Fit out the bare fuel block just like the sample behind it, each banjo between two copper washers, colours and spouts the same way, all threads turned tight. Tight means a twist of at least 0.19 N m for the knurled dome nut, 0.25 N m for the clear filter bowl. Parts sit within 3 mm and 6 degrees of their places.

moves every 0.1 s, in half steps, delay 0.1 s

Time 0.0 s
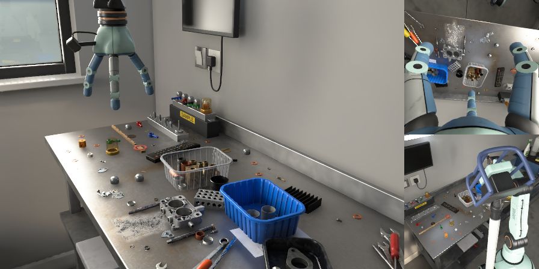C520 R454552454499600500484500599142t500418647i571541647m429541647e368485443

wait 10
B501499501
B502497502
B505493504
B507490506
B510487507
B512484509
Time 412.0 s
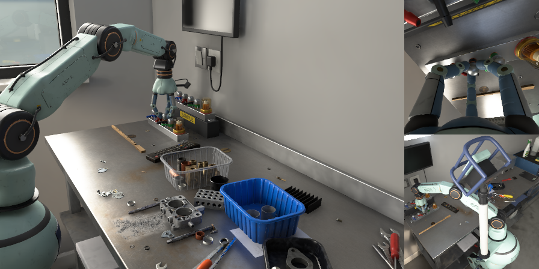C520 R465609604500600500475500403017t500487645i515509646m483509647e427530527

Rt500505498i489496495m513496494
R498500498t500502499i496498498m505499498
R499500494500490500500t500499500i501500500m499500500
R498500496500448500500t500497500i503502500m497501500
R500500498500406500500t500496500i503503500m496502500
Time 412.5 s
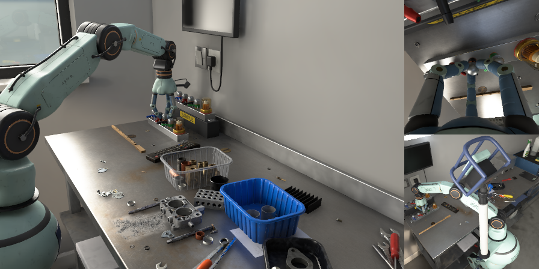C520 R465609603500600500483500401020t500485646i517509646m482509647e427529527

R500500498500386498500
R500500498500382498500t500499499i500501500m499501500
R500500500500384500500
R500500500500384500500
R500500500500382498500
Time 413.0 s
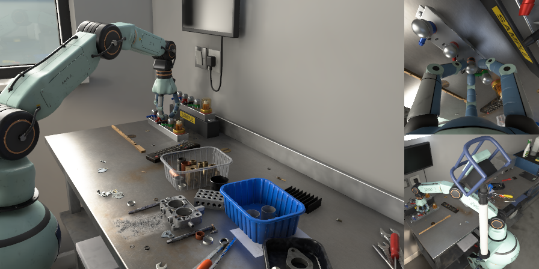C520 R464609603500600500579500438027t500481646i518512646m479511647e427529526

R500500500500382498500
R500500500498382498500
R500500500498384500500t500502500
R500500500500384500500
R502500500500382500500
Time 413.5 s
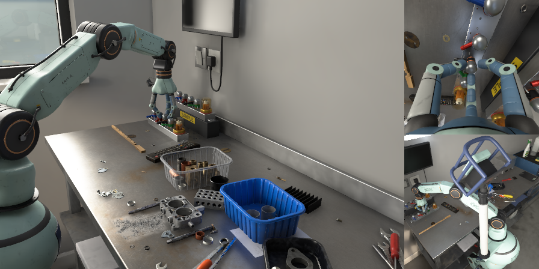C520 R464609603500600500590500543026t500481646i518512646m480511647e427529527

R502498498500382498500t500502499
R502500500500384498500
R500500500498384498500
R500500502498382498500
R500500502500384500500t500502499
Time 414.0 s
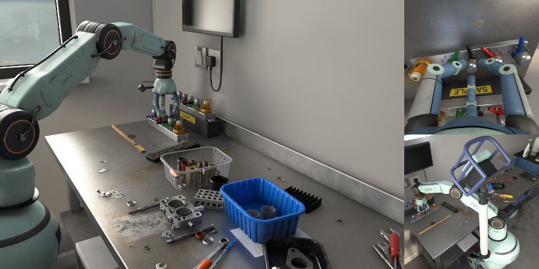C520 R465609603500600500500500600026t500481646i518512646m480511647e427529526

R500500500500384500500
R500500500500384498500
R500500500498382498500t500502499
R500500500498384498500
R500500502500382500500
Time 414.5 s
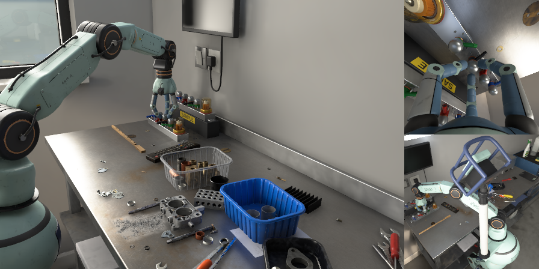C520 R465609603500600500410500544025t500483645i518512646m480511647e427529526

R498500500500386500500t500501500
R498500500500384498500
R500500500500382498500
R500500500500392498500t500497502i497497501m505498500
R500500500500432500500
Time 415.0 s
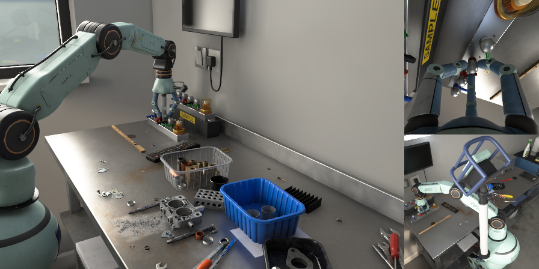C520 R465609603500600500421500439025t500483645i518512646m480511647e427529526

R500498500500488500500t500497501i497497500m505498499
R500500500500548500500i499499499m505497499
R500500500500596500500t500502499i497498498m503498498
R500500500500616502500t500506498i492496497m507495497
R502500500500618502500t500510496i487493494m511493494
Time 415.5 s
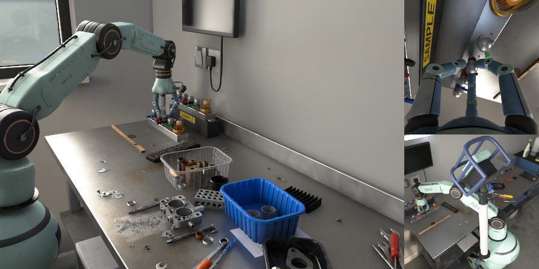C520 R464609603500600500406500466022t500480646i516509647m484510647e427528526

R502500502500616500500t500511496i485492493m514491493
R502500502500618500500t500509496i485492492m513491492
R502500500500618502500
R502500500502618502500i484494492m512491493
R500500500500618500500
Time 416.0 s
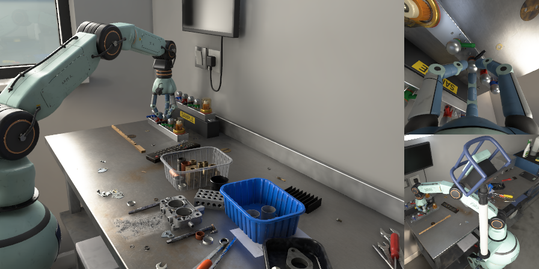C520 R464609603500600500428500569018t500483646i516507646m486510646e427529527

R500500500500618500500
R502500500502616500500
R502500500502620502500
R502500500500620502500
R502500502500618502500
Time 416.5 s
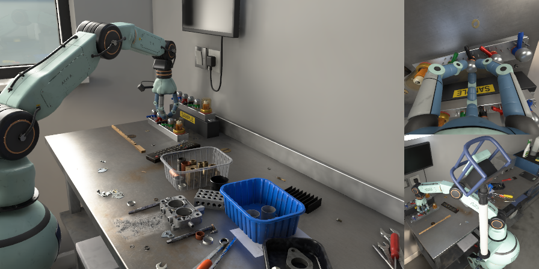C520 R464609603500600500530500595018t500483646i516507646m486509646e427529526

R500500500500620500500
R500500500500616500500i485496493
R500500500502618500500
R500500500502618500500
R502500500500618502500
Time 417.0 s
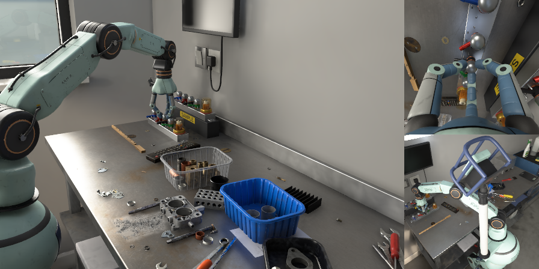C520 R464609603500600500599500514018t500482646i515507646m485509646e427529526

R502500500500620502500
R500500500500620500500
R500500500500618500500
R500500502502618500500
R500500502502618500500
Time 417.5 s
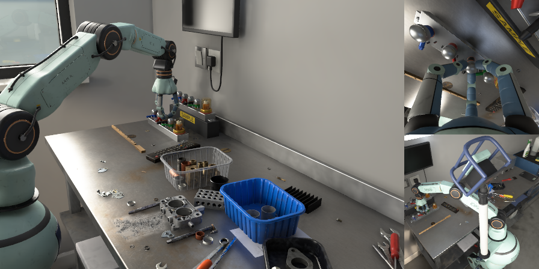C520 R464609603500600500555500417018t500483646i514508646m485509646e427529527

R500500500500618500500
R500500502500612500500
R500500502500566500500
R500500502500522500500i487493493m513492493
R502500502500504500500
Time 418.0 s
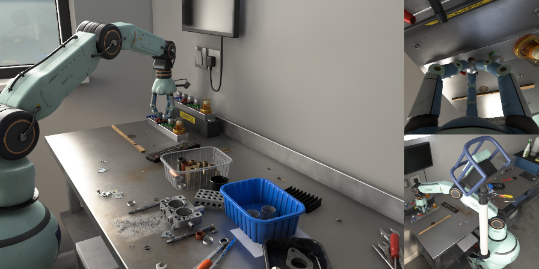C520 R464609603500600500473500404018t500483646i514509646m485509646e427529526

hold
Rt500506497i490494495m510494495
R500500500t500502499i496498498m504498498
R500500500500488500500t500499500i501501500m499500500
R500500502500448500500t500497500i503502500m497501500
R500500502500406500500t500497500m498501500
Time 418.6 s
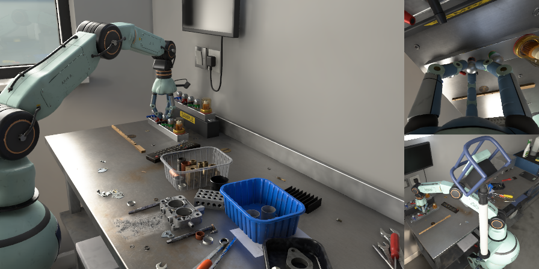C520 R464609603500600500475500403020t500482646i515509647m484510647e427529526

R500500500500388500500
R500500498500382498500t500499500
R500500498500380498500i502501500m499501500
R500500500500384500500t500499501
R500500500498382500500
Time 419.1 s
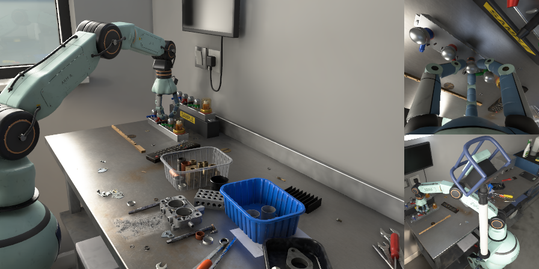C520 R464609603500600500570500428025t500480646i518511646m482511647e427528526

R500500500500382498500t500498501
R500500500500382500500t500499500
R500500500500380500500
R500500500500380498500
R500500500500380498500
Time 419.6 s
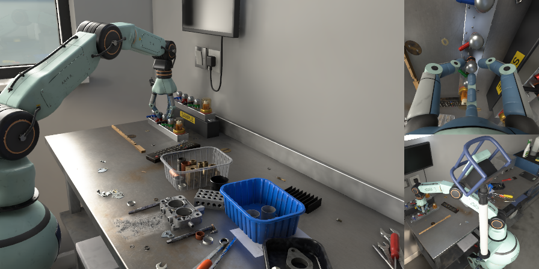C520 R464609603500600500595500531028t500478646i519511646m481511647e427529526

R500500500498382500500
R500500500498382500500
R500500500500384498500
R500500500500382498500
R500500500500384498500
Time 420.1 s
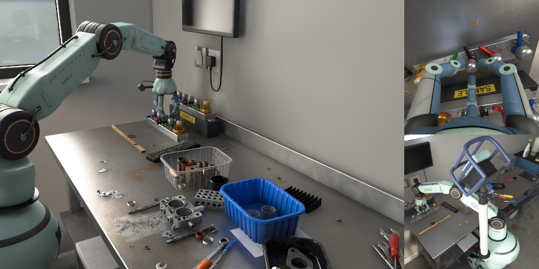C520 R464609603500600500512500599028t500478646i519511646m481511647e427529526

R500500500498384500500
R500500500498382500500
R500500502500384498500
R500500500500382498500
R500500500500384498500
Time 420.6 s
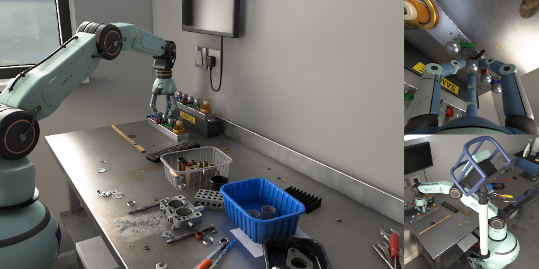C520 R464609603500600500416500554028t500478646i519511646m481511647e427529527

R500500500500382500500
R500500500500380500500
R500500500500382498500
R500500500500392498500t500505500i496497500m504497500
R500500500500430498500
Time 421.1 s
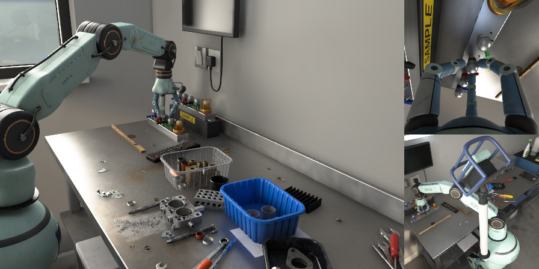C520 R464609603500600500414500449028t500478646i519511646m481511647e427529526

R500500500500486500500m504497500
R500500500500548500500t500505500
R500500500500596500500t500501500
R500500500500614502500t500504498i493497497m507496497
R500500500500620502500t500508496i487494494m512492494
